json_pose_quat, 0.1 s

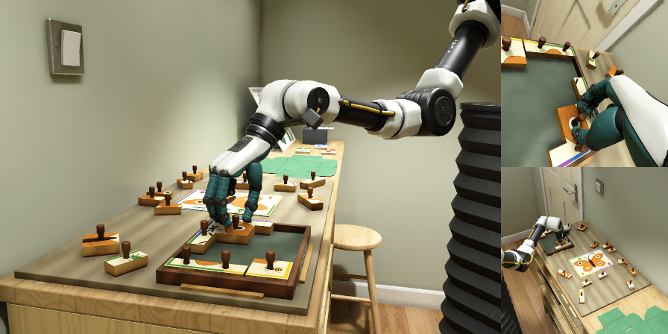R 650 -145 58, 3 2 -100, 99 12 3, 27, tips 15 26 124, 23 68 125, 6 68 125, -10 41 64, -22 40 58. Base. Camera 945 493 277, -44 -88 -19, -89 45 1
{"arm": {"position": [0.650, -0.145, 0.058], "rotation": [0.005, 0.665, 0.747, 0.018], "gripper": 0.027, "thumb": [0.015, 0.026, 0.124], "index": [0.023, 0.068, 0.125], "middle": [0.006, 0.068, 0.125], "ring": [-0.010, 0.041, 0.064], "little": [-0.022, 0.040, 0.058]}, "base": [0.000, 0.000, 0.000]}

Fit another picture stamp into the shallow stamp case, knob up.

{"arm": {"position": [0.650, -0.145, 0.073], "rotation": [0.009, 0.668, 0.744, 0.019], "thumb": [0.015, 0.025, 0.124], "middle": [0.006, 0.069, 0.125], "ring": [-0.010, 0.041, 0.066], "little": [-0.021, 0.039, 0.058]}}
